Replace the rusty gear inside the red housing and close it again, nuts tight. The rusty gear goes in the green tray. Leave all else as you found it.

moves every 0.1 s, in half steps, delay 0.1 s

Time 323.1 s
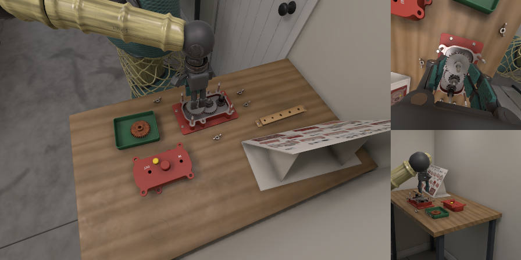C562 R500633352501600499474501596050e381563371

R468500418500536502500e487510496
R466502414500536500500e487510496
R464504412500536500500e487512496
R464506412498536500500e493512495
R466514414498536500500e497512492
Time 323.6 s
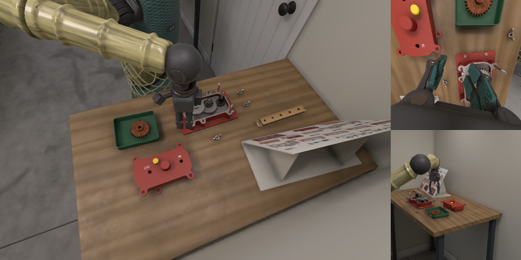C562 R492633331500600501504499600050e378565369

R466522416498536502500e501514490
R466528416498536502500
R467532418498536500500
R470528427498536500500
R475524437498536500500e509514491
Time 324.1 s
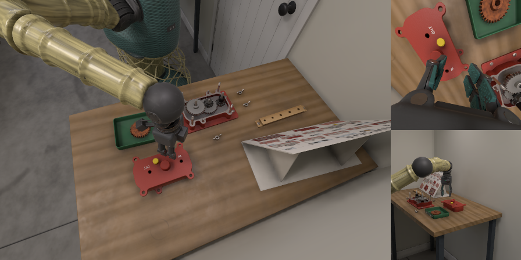C562 R483639308500600500537500593050e379569367

R484516456498536500500
R490510473498534500500
R497502490498520500500
hold
hold
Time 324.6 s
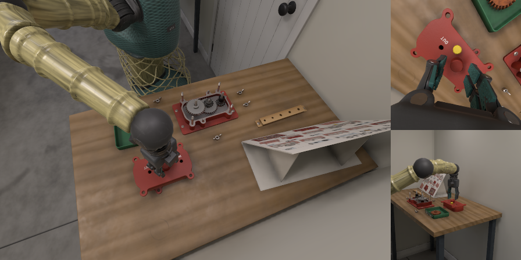C562 R479644297500600500562500579050e381571366

R500500500
R500502500
R502512502
R501526504
R499532504
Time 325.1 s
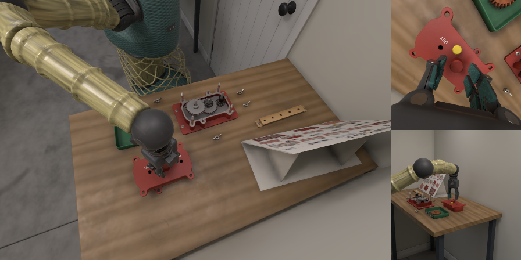C562 R479647297500600500562500579050e381571365

R498530502
R500516502
hold
hold
R500498502500500500460
